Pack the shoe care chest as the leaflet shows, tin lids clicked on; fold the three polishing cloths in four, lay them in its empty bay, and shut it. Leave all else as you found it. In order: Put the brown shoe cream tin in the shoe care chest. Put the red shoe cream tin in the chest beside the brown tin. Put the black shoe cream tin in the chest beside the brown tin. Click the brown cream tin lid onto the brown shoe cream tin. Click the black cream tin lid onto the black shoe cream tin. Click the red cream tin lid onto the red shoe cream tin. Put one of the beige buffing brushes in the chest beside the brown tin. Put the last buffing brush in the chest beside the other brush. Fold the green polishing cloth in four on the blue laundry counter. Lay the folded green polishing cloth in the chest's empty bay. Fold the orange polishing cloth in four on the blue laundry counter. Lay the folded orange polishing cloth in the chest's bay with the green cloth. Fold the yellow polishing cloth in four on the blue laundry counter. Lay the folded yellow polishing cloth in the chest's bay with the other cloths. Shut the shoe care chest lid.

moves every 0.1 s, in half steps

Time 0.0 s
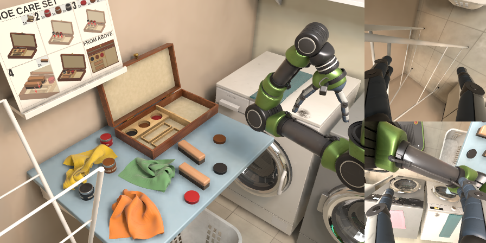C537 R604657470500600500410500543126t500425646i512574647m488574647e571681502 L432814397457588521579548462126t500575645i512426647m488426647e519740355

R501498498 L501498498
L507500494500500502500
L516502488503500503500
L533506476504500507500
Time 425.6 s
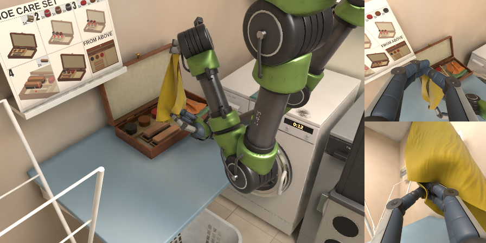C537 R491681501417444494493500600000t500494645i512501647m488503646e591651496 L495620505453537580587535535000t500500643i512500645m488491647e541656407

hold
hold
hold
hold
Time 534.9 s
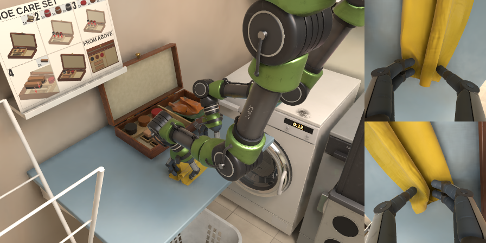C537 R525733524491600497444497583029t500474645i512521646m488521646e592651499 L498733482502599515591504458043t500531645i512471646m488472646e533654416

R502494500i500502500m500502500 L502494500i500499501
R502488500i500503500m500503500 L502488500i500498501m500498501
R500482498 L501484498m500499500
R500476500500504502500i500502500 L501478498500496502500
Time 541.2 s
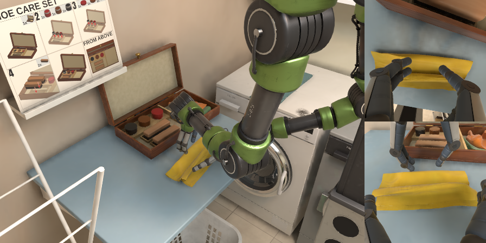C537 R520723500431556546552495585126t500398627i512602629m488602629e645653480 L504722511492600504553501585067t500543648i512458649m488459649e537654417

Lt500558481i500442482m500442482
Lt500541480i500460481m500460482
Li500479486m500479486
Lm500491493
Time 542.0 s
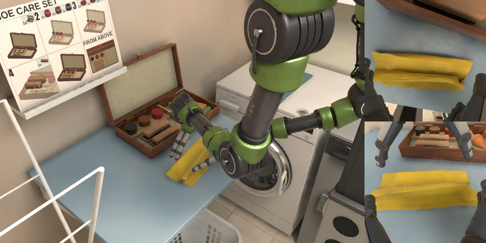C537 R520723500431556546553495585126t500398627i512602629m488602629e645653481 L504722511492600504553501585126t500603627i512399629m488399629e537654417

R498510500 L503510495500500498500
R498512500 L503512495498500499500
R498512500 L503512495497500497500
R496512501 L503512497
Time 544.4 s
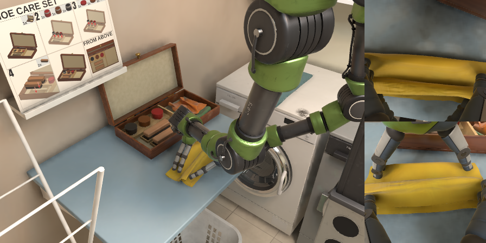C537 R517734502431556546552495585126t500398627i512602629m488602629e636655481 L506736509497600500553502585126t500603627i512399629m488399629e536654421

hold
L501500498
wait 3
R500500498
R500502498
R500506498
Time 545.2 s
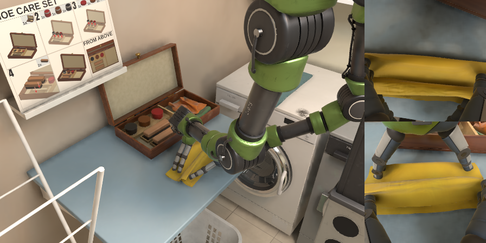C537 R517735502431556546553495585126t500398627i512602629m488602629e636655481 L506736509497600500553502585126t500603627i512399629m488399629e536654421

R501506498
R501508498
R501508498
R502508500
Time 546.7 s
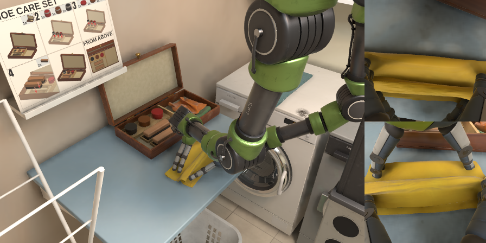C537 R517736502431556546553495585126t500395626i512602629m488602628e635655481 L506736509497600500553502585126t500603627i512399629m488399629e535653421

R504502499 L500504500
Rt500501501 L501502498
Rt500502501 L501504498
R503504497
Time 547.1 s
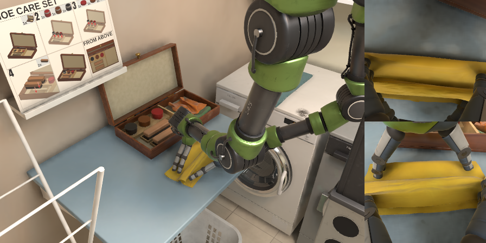C537 R517736502431556546553495585126t500395625i512602629m488602629e636655481 L506737509497600500553502585126t500603627i512399629m488399629e535653421

Rt500503501 L502504500
L499502502
L495504503
R502506501 L491504504
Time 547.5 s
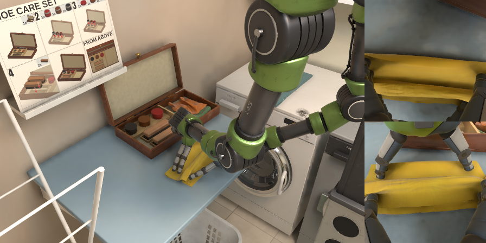C537 R517735501430556545552496585126t500401630i512602629m488603628e636655481 L505738509497600500553502585126t500603627i512399629m488399629e535653422

R502506501t500496496 L489504505
Rt500494495 L489502507
Rt500493494 L489502507t500498501
Rt500493494 L489502507m500499499
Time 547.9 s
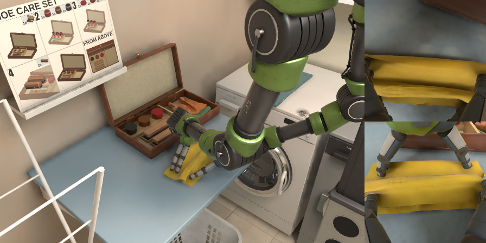C537 R517735502431556545552496585126t500400629i512602629m488602628e635655481 L504738510498600500553501585126t500604626i512399629m488398629e534653424

R504504499 L489502505
Rt500495495 L489502505
Rt500495495 L486502503
L487502505t500501499
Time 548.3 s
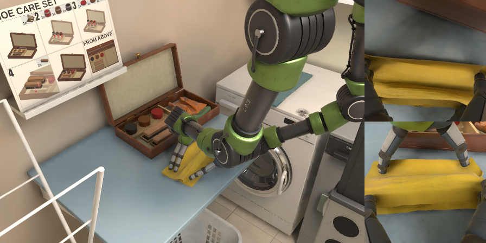C537 R517735502431556546552495585126t500398627i512602629m488602629e635655481 L502738511498600501554500584126t500601628i512399629m488398629e533652425

L487502505t500502498
L489502505m500498499
L489502505t500502498
hold
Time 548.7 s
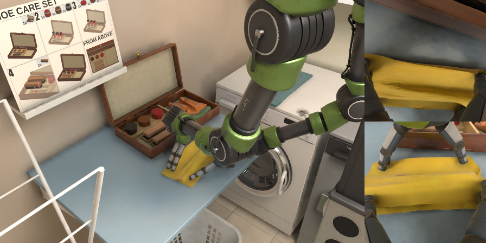C537 R517735502431556546552495585126t500397627i512602629m488602629e635655481 L500738512498600501554500584126t500601628i512399629m488397628e531651427

L496502501t500503497m500501500
hold
Lm500501500
Lt500503497
hold
R501506498 Lt500504497
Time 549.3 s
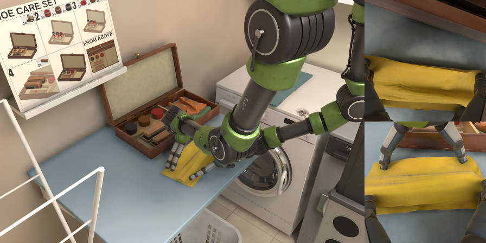C537 R517735502431556546552495585126t500397627i512602629m488602629e635655481 L500738513498600501554501584126t500602627i512399629m488399629e531651427

Lm500498499
R504504499 L498502500
R504504499 L496500501
L495500503t500499500
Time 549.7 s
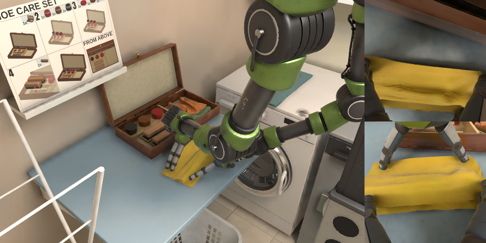C537 R517736502431556546553495585126t500397626i512602629m488602628e635655481 L499738513497600500553502585126t500606624i512399629m488397628e531651428

L493500504t500498501m500501500
L493500504t500497501
L493502504t500499500
L492504502t500501499
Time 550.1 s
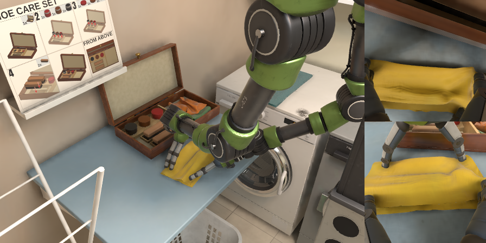C537 R517736502431556546552495585126t500397626i512602629m488602628e635655481 L498737514498600501554500584126t500600629i512399629m488399629e530650429

L490506502t500503497
Lt500503497
R504502499
R504504499 L496504499t500503497m500498498
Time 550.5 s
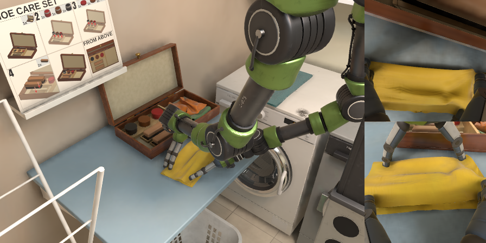C537 R517735502431556546552495585126t500397626i512602629m488602629e635655481 L497738515498600501554500584126t500602628i512399629m488399629e529650430

Rt500497497
Lm500497498
Lt500503497
L500502498t500503497
L500498498m500501500
R503502497 L500494498t500503497m500502501
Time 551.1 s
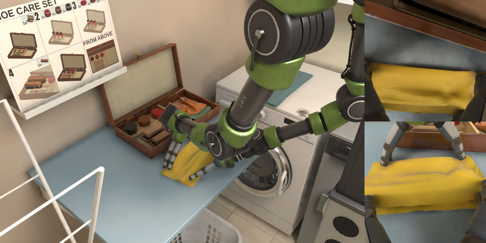C537 R517736502431556546552495585126t500396626i512602629m488602629e635655481 L497738515498600501554501584126t500602627i512399629m488397628e529650430

R503500497 L500488498
R503498497 L501480498
R503496497t500498498 L499470496t500502499
R503492497 L498460490t500501499
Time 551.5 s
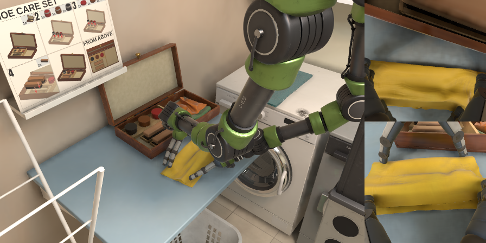C537 R517735502431556546552495585126t500396626i512602629m488602629e636655481 L497734515497600500553502585126t500604626i512399629m488399630e530650429

R503484497m500501500 L492444483
R502478500t500500499 L488430474t500499501
R500472500t500501500 L482420467
R500470500m500499501 L478420460500502500500
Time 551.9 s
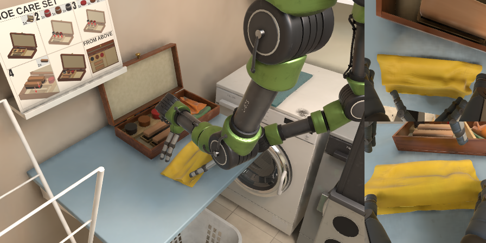C537 R517732502431556546552495585126t500400629i512602629m488604628e638654481 L494723511497600500553501585126t500604626i512399629m488399630e531652424

R500468498t500497498 L469428448502504501500
R500468498500500498500t500496497m500499500 L460440434503506503500
R497468497497500495500 L450452419503510505500
R496468499493500489500 L446460410503512505500
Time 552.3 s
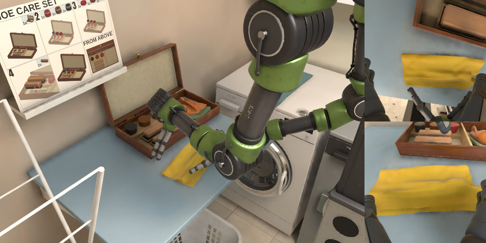C537 R517727502432558545552495585126t500397627i512602629m488602629e640654480 L487713500495600502557501582126t500604627i512399629m488399630e533654417

R497470503488500482500 L443466407504514507500
R497474505487500479500 L443468409504512507500
R497480505487502480500 L443470407504514507500
R497486505490502486500 L442468405504514507500
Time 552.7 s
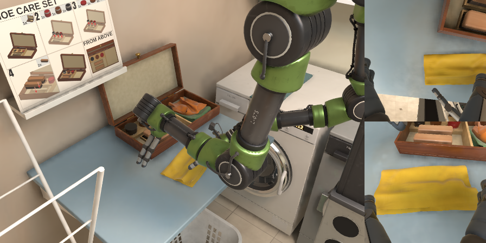C537 R516723502439568541552496585126t500397626i512602629m488602629e639654479 L477708484492599506563501578126t500603627i512399629m488399630e535655410

L440468403504514507500
R502496500 L440466405504512507500
L445470408504512507500
L451472417504512507500
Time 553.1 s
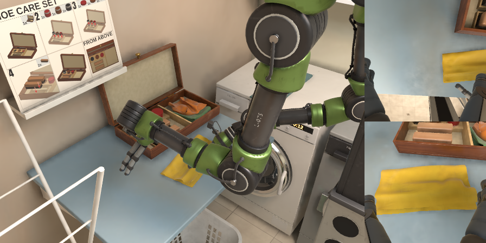C537 R516722502441570540552496585126t500397626i512602629m488602629e639654479 L467702469488599510568501573126t500603627i512399629m488399630e536656407

L462478435501510506500
L472484453501506504500
L484490475
hold
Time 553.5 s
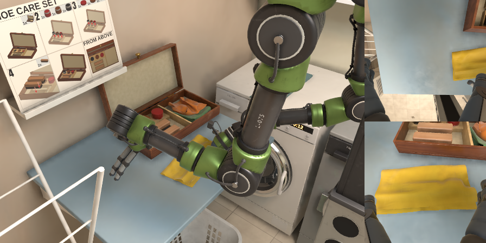C537 R516722502441570540552496585126t500397626i512602629m488602629e639654479 L463700461487598511571502570126t500603627i512399629m488399630e535656406

hold
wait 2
Rt500502502i500498502m500498502
Rt500509507i500491507m500491507
Rt500519514i500481513m500481513
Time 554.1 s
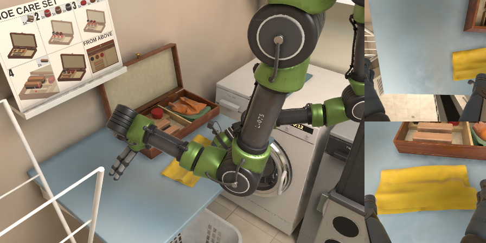C537 R516722502441570540552496585126t500399629i512600630m488600631e639654479 L462700461486598511571502570126t500603627i512399629m488399630e535656406

Rt500524516i500476515m500476515
Rt500520513i500479512m500479512
Ri500487507m500487507
hold
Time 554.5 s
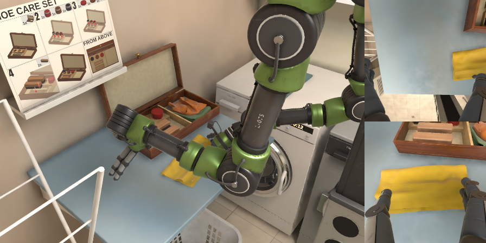C537 R516722502441570540552496585126t500423645i512576645m488576645e639654479 L462700461486598511571502570126t500603627i512399629m488399630e535656406

hold
Rt500502500i500498500m500498500
R500498500499500496500t500510500i500490500m500490500
R500498500497500495500t500512500i500488500m500488500
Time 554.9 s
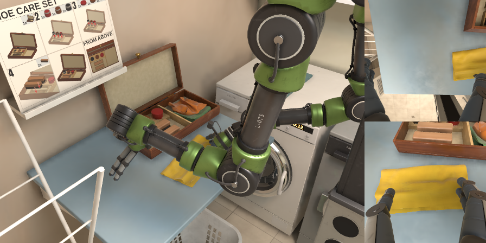C537 R516722502441571540552496585121t500430646i512568647m488568647e639654479 L463700461486598511571502570126t500603627i512399629m488399630e535656406

R496496501494500491500t500511499i500488500m500488500
R496496501491502488500t500510499i500489500m500489500
R495494503489502486500t500510500i500489500m500489500
R495492503488502484500t500512500i500489500m500489500
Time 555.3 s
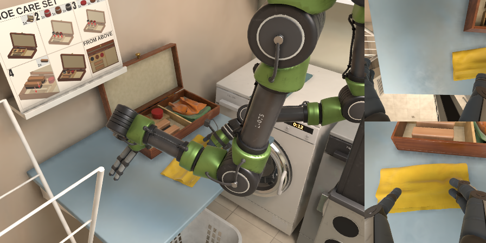C537 R515722503446576536552497585093t500443646i512554647m488554647e636655480 L462700461486598511571502570126t500603627i512399629m488399630e535656406

R495492503488500482500t500512500i500489500m500489500
R495494503488500482500t500511500i500488500m500489500
R495494503488502482500t500511500i500488500m500488500
R495494503488502482500t500512500i500488500m500488500
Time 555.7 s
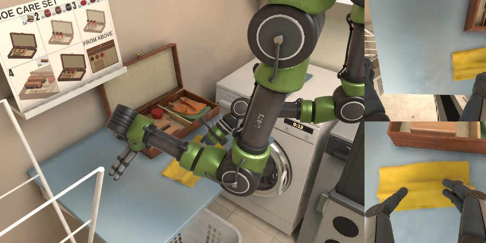C537 R515721503455584531553498585067t500457646i512541647m488541647e632655480 L462700461486598511571502570126t500603627i512399629m488399630e535656406

R495494503487502480500t500512500i500488500m500488500
R493492504487502480500t500512500i500489500m500489500
R493494504488502482500t500504499i500496499m500496499
R493492504488502482500t500515496i500488497m500488497
